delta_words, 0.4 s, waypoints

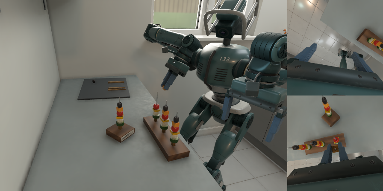R 104 302 755, -47 87 -17, -33 0 95, 20. L 285 276 417, 0 100 0, -59 0 80, 110. Base. Camera 508, 1 42 91, 100 -3 0

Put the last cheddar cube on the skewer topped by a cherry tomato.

R left 35 down 3 near 11 tipaway 0 close 2 L right 0 B500500500
